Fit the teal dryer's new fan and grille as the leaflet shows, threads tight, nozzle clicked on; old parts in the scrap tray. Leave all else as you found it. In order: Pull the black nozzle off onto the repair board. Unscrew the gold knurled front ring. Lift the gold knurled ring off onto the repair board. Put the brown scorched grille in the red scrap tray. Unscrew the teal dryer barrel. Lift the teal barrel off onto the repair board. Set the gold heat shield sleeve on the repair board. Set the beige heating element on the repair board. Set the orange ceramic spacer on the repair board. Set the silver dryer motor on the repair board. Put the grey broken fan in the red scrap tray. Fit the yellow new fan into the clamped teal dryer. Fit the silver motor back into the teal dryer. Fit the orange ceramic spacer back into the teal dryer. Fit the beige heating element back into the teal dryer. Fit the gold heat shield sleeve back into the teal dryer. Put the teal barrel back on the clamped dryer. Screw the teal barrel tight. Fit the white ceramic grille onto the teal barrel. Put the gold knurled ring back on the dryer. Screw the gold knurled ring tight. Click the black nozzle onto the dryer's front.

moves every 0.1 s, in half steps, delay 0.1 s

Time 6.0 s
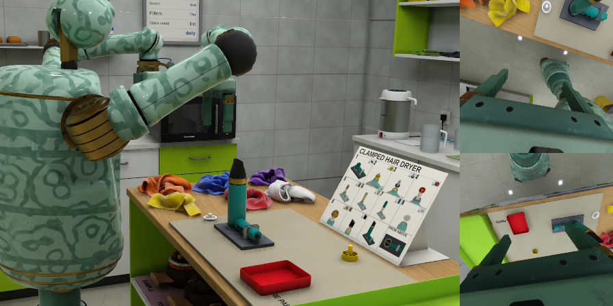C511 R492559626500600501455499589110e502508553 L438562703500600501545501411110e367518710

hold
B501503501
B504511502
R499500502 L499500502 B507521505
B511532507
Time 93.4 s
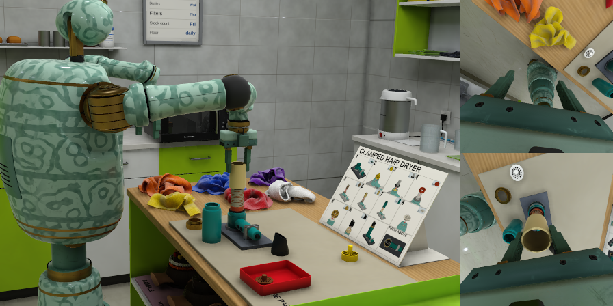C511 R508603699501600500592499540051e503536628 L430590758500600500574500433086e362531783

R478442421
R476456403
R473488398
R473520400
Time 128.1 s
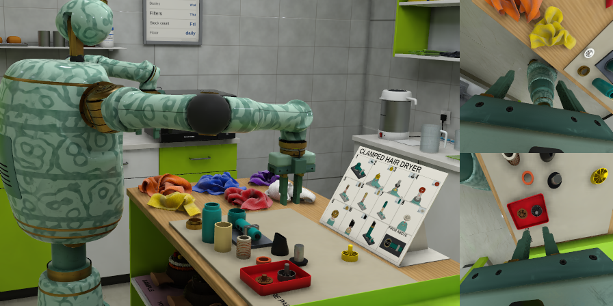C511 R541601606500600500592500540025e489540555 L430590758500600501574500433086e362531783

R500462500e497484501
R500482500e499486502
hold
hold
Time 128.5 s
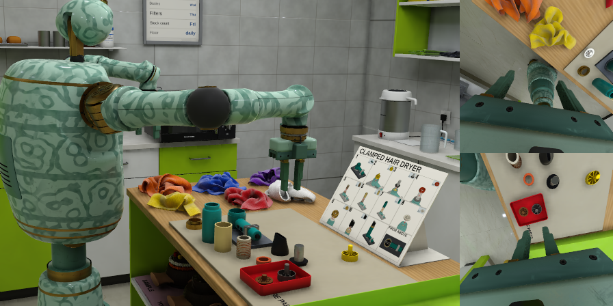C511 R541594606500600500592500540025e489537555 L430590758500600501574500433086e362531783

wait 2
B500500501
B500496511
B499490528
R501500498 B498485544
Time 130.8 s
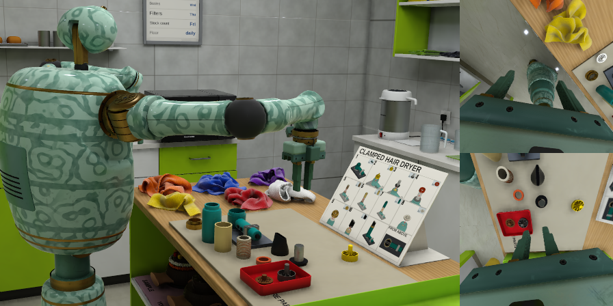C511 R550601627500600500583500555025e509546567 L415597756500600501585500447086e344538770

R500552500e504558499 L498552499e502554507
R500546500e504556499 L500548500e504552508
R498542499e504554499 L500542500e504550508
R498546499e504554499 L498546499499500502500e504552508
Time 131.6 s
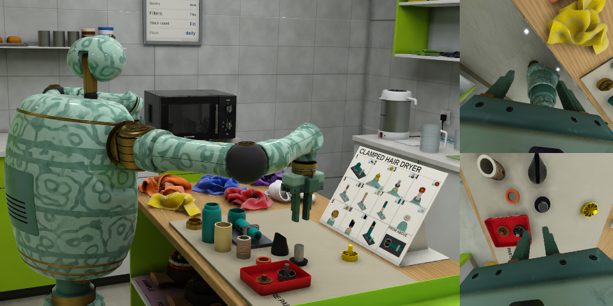C511 R550622627499600500583501555025e510570566 L415618756499600500585501447086e345561773

R498536499e503542499 L498536499e500542506
R500534500e503542499 L498534499e500540506
R500536500e503544499 L500536500e500544506
R499536497e501544498 L500538500e502546507
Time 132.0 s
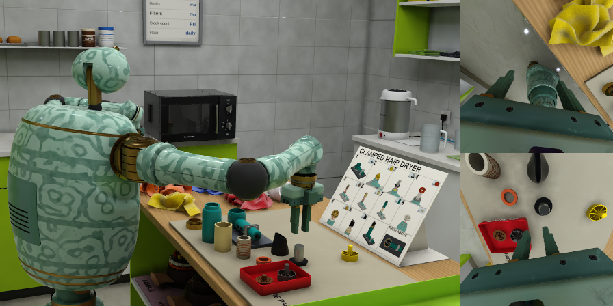C511 R550630627499600500583501555025e511579566 L415626756499600500585501447086e345570775

R499530497499500497500e501540496 L499532497e500540506
R498520499e501538498 L497522497501500498500e500536506
R498508499e501526498 Le499526504
hold
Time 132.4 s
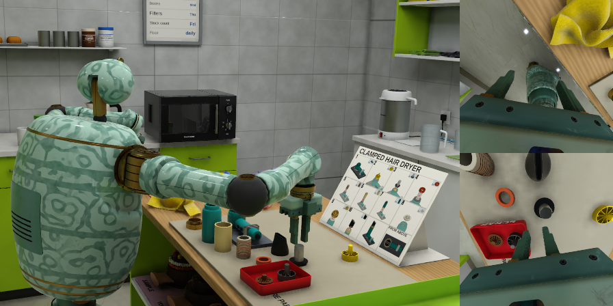C511 R550637627500600499583500555025e511588565 L415633756500600501585500447086e345579776

hold
hold
hold
R514486509502502501503
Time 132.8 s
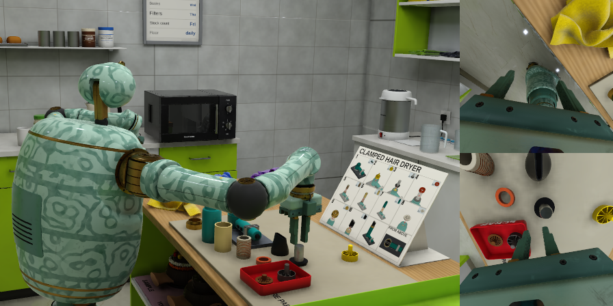C511 R550637626500600500583500555025e511589565 L415633756500600501585500447086e345580776

R532470519502506501509
R557470532500508500500
R574480542498510499505
R585490548499510497500
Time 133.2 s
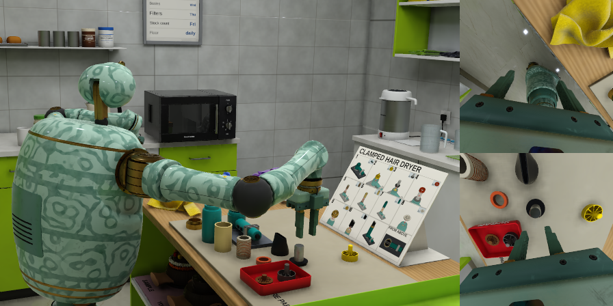C511 R557632630499600500585500552034e516589571 L414633756500600501585500447086e345581776

R587498549501510498500
R588508547501510498500
R584516545501510498500
R572524542499510497500
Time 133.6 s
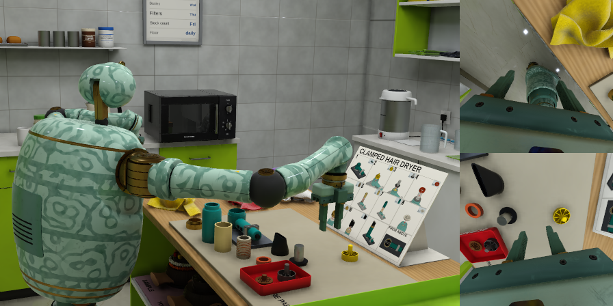C511 R575632641499600500589501545039e524589591 L415633756500600501585500447086e345581777

R559530533499508496503
R536528519
R515522507501502498500
R506514502
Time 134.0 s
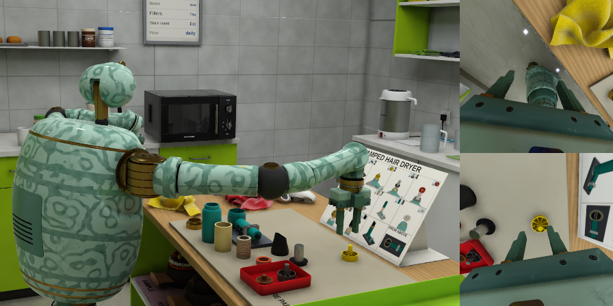C511 R587637648499600500591501540042e527590608 L415633756500600500585500447086e345581777

hold
hold
R501500498
hold
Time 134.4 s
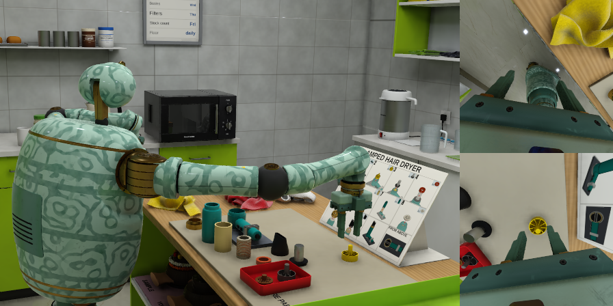C511 R588639648500600500592500540042e527591609 L415633756500600500585500447086e345581777

hold
hold
R503506492
R507518485499502497500
R506534487
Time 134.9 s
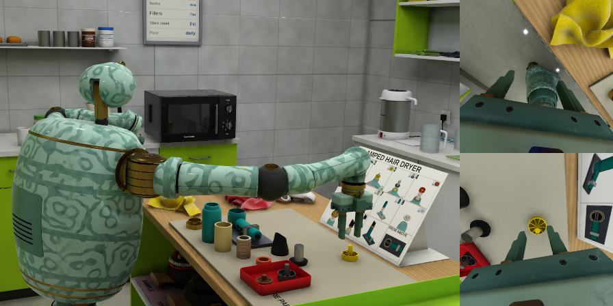C511 R589641647500600500592500540042e527591609 L415633756500600500585500447086e345581777

R502544494500500500500
R501530498
hold
hold
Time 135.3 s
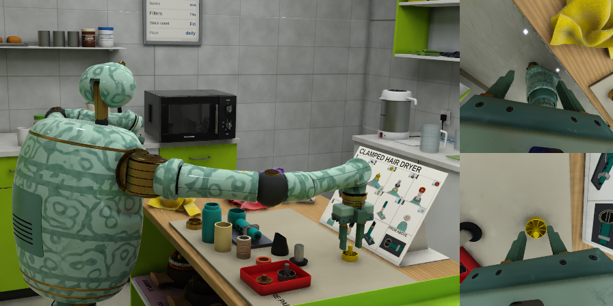C511 R590648646500600500592500539042e527595608 L415633756500600500585500447086e345581777

hold
R498500499500500500464
hold
hold
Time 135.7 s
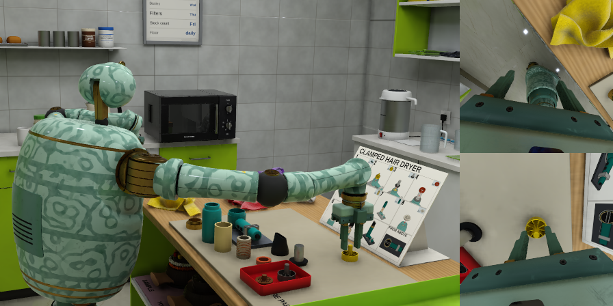C511 R589648646500600500592500539018e527595608 L415633756500600500585500447086e345581777

hold
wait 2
R500464500
R500430500
R498416499
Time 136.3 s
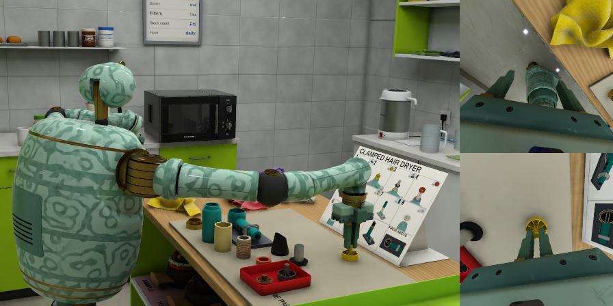C511 R590645646500600500592500539011e527593608 L415633756500600500585500447086e345581777

R494426498
R475454494
R452484486
R448498484e492516438
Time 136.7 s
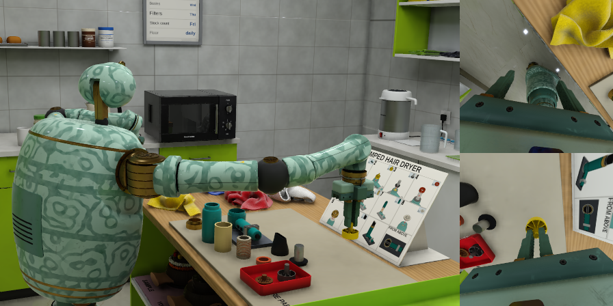C511 R587630646501600500592499539011e527586606 L415633756500600500585500447086e345581777

R460500488
R479500495
hold
hold
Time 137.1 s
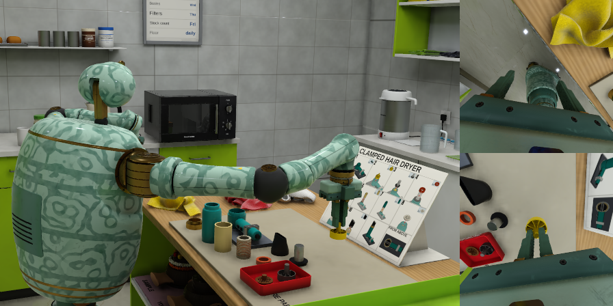C511 R579630643501600500592499539011e525588596 L415633756500600500585500447086e345580776

hold
R500496500 L498496499
R500486500e498482499 L498486499e499492497
R499474497e494466500 L499474497e499478496
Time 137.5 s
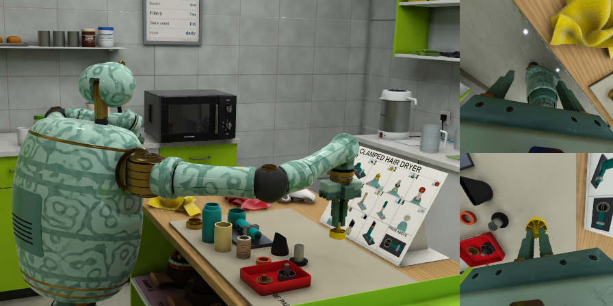C511 R579630643500600500592500539011e526588596 L415633756500600500585500447086e345580776

R497460497e491454501 L499462497e498464493
R496452499e492446506 L499454497501500498500e497460490
R498444499501500498500e492442506 L498446499e496456492
R500448500e492444506 L500448500e498452493
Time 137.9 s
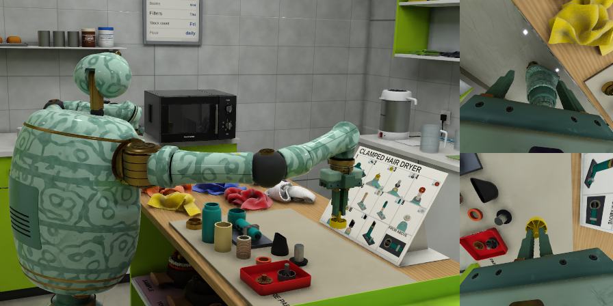C511 R579620643501600500592499539011e524579596 L414624755501600501585500447086e345574775

R501456498e493450508 L498456499e498454493
R501460498e493452508 L498460499e498458493
R500458500e493450508 L500458500e500456494
R498460499e493454508 L500460500e500460494
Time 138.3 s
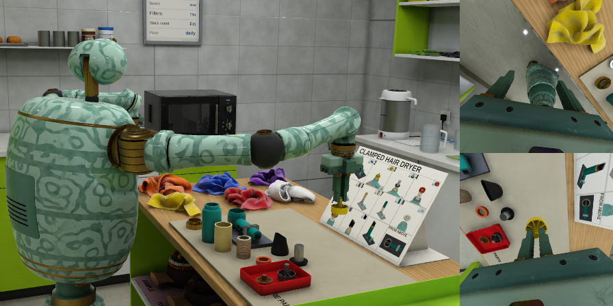C511 R579610643501600500592499539011e522567598 L414614755501600501585500447086e344564773

R498456499e493454508 L500456500e500458494
R500456500e492450510 L498456499e500454494
R500456500e492448510 L498456499e500452494
R500456500e492450510 L500456500e500454494
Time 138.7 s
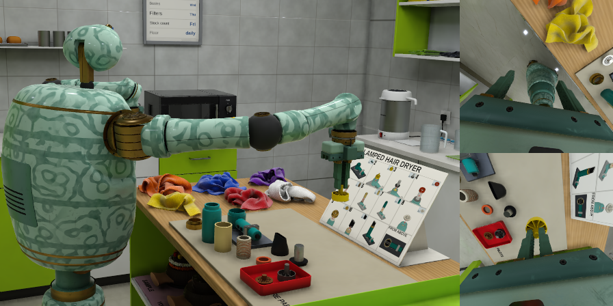C511 R579601643501600500592499539011e521557600 L414604756501600501585500447086e344554772

R500454500e492450510 L500456500e500454494
R500456500e494448513 L500454500e500452494
R498458499e494450513 L500456500e500454494
R500462500500500500500e494452513 L500464500e501458496
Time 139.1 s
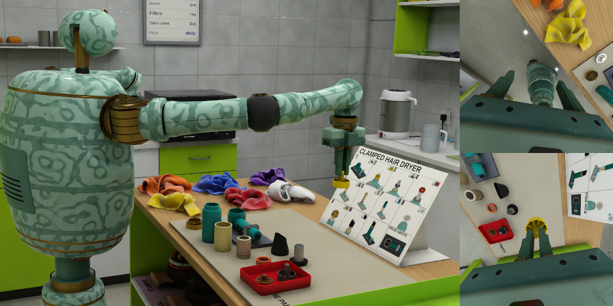C511 R579592643501600500592499539011e519545602 L415594756501600501585500447086e343544771

R500474500e496462511 L500476500e501466496
Re497478508 L500486500
R500498500500500500500 L500496500499500502500
hold
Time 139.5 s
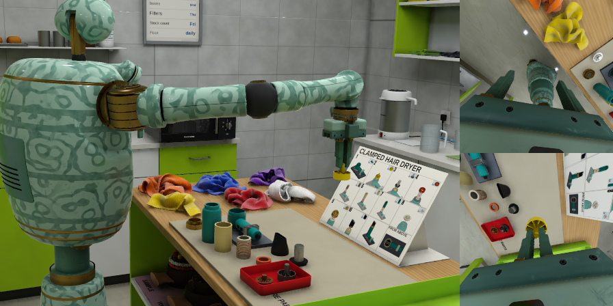C511 R579587643501600500592499539011e518538604 L415590756500600501585500447086e343537770

L500496500
hold
hold
R483482511
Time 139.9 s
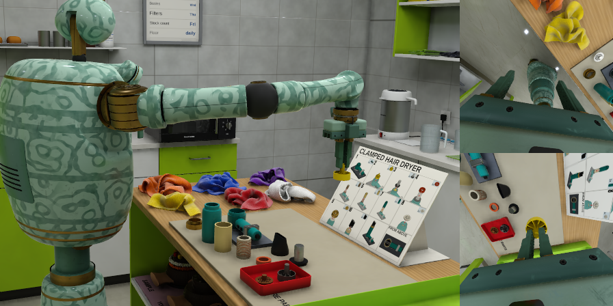C511 R579587644501600500592500539011e518538604 L415590756500600500585500447086e344537770

R465468528
R440468545
R421478558
R414488566
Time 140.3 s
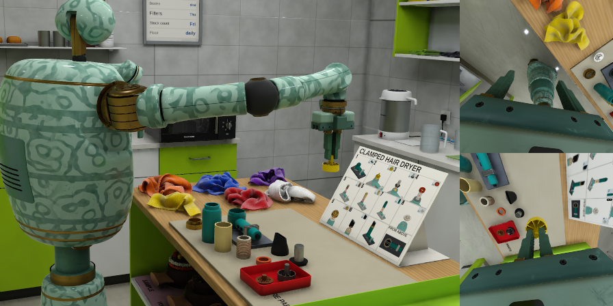C511 R570582651501600500592499539011e518536601 L415590756500600500585500447086e344537770

R414496568
R415506568
R415510568
R414516568
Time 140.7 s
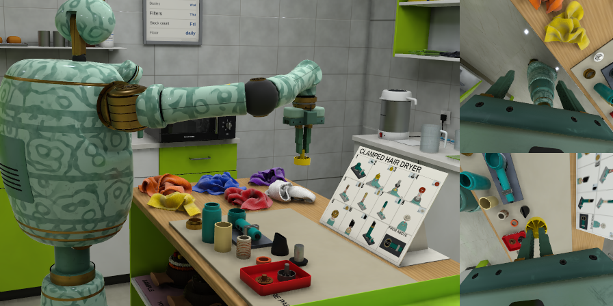C511 R552582665501600500592499539011e518536600 L415590756500600500585500447086e344537770

R414522568
R418528567
R419534563
R422542562
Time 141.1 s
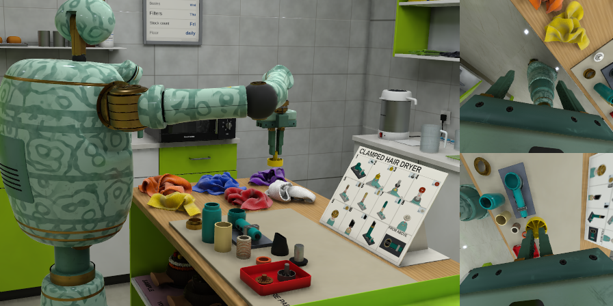C511 R533588680501600500592499539011e518539607 L415590756500600500585500447086e344537770

R425548559
R431558555
R434568551
R445580543
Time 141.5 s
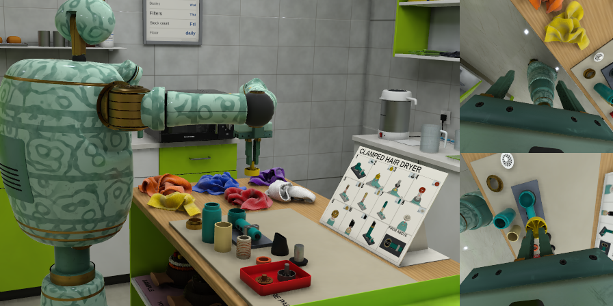C511 R517599692500600500592500539011e517545618 L415590756500600500585500447086e344537770

R457588534
R469586523
R480578514
R490558505
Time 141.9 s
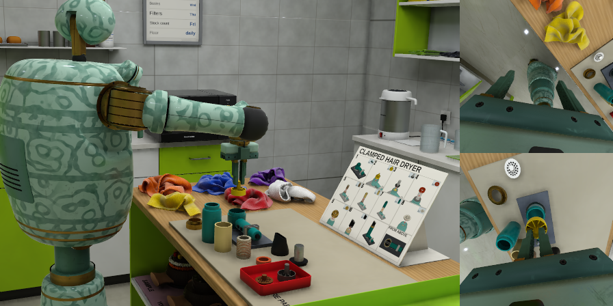C511 R508618699500600500592500539011e514556626 L415590756500600500585500447086e344537770

R497534501
R500516500
R501508498
hold
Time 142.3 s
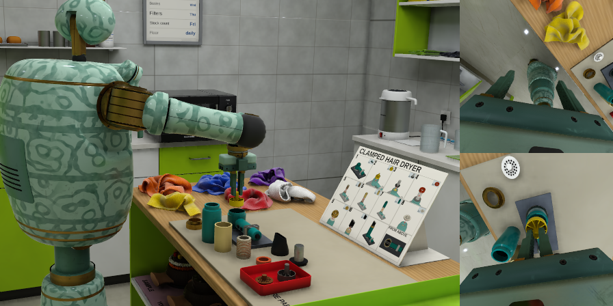C511 R508625700500600500592500539011e513561628 L415590756500600500585500447086e344537770

hold
hold
R500510500
R503520499
R503528499
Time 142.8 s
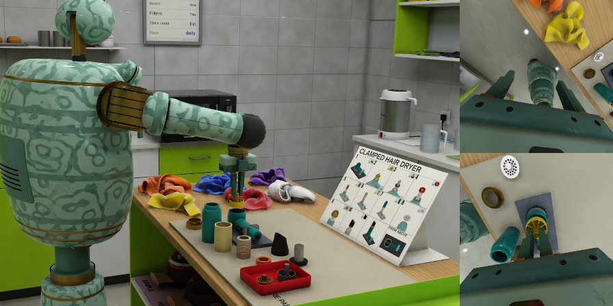C511 R508626700500600500592500539011e513562628 L415590756500600500585500447086e344537770

R501534498
R500544500
R500546500
R500530500
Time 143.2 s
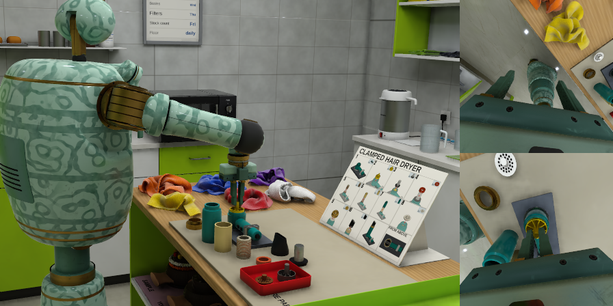C511 R508634700500600500592500539011e512566628 L415590756500600500585500447086e344537770

hold
R499504497500498500500
hold
hold
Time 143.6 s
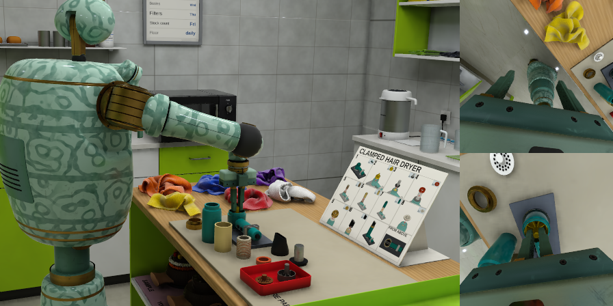C511 R508638700500600500592500540011e511568628 L415590756500600500585500447086e344537770

hold
R501502498500500500514
R501500498
R500498500
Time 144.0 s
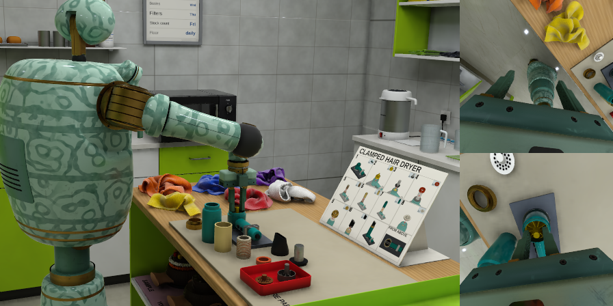C511 R508638700500600500592500540025e511568628 L415590756500600500585500447086e344537770

hold
hold
hold
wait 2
R500478500
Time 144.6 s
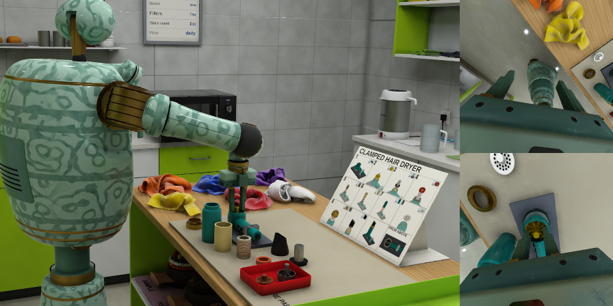C511 R508638700500600500592500540025e511568628 L415590756500600500585500447086e344537770

R501458496500500500505
R515446475
R529444453500502500506
R545454429
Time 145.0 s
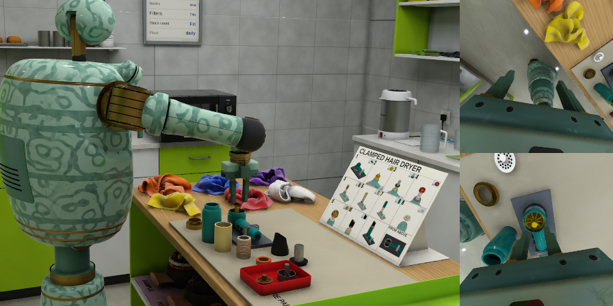C511 R511629697500600500592500540036e513563626 L415590756500600500585500447086e344537770

R557468414499500502505
R561480407
R562488405498500499506
R562496405
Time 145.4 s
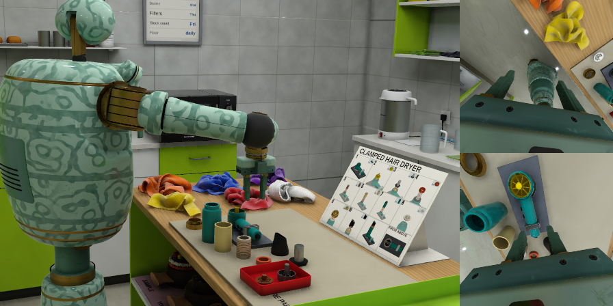C511 R523622678500600500592500539047e517558608 L415590756500600500585500447086e344537770

R562500405500500500505
R562508405
R561514407
R561522407
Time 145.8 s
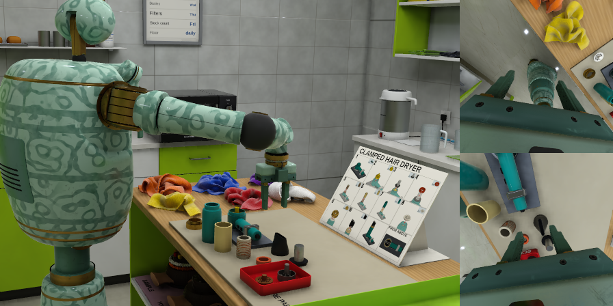C511 R537623658500600501592500540052e516555591 L415590756500600500585500447086e344537770

R557528412
R552540423498502499500
R542548438
R525542464
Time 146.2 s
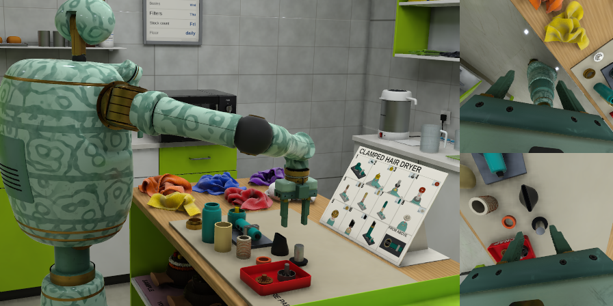C511 R549631640500600500592500539052e514556580 L415590756500600500585500447086e344537770

R510530484
R501516496
R501508498
hold
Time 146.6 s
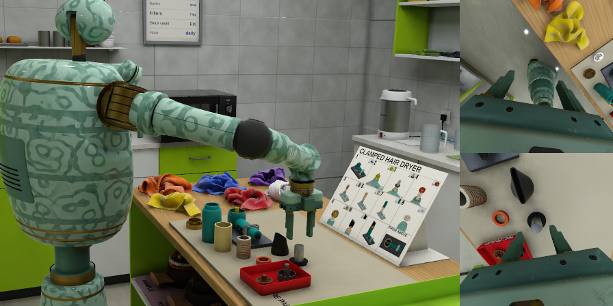C511 R552637637500600500592500539052e513558579 L415590756500600500585500447086e344537770

hold
hold
R501528498
R501556498
R501558498
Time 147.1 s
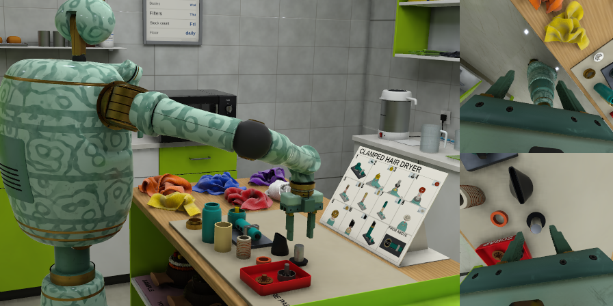C511 R552639637500600500592500539052e513559580 L415590756500600500585500447086e344537770

R500542500502500501500
R498522499
hold
R500498500
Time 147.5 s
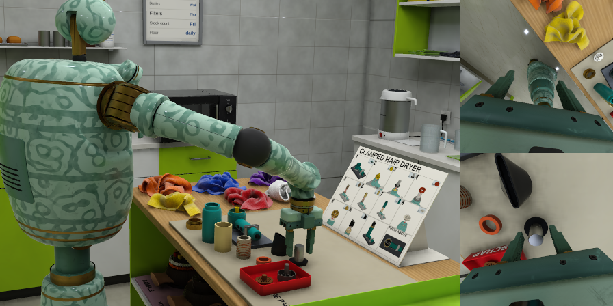C511 R552649636500600500592500539052e513563583 L415590756500600500585500447086e344537770

hold
hold
hold
R500498500500500500467
hold
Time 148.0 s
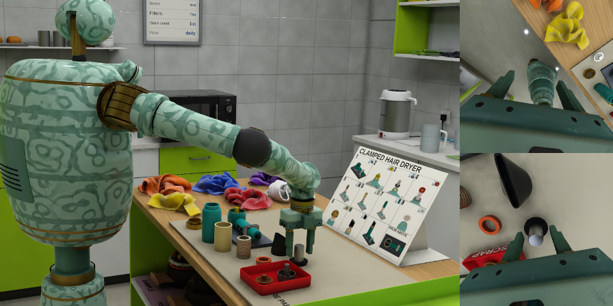C511 R552649636500600500592500539051e513563583 L415590756500600500585500447086e344537770

hold
hold
hold
R498500499500500500491
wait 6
R498486499
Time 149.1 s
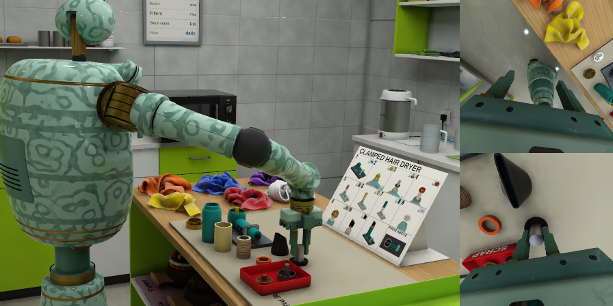C511 R552649636500600500592500539026e513563583 L415590756500600500585500447086e344537770

R497468501
R495436509
R486412516
R476404532
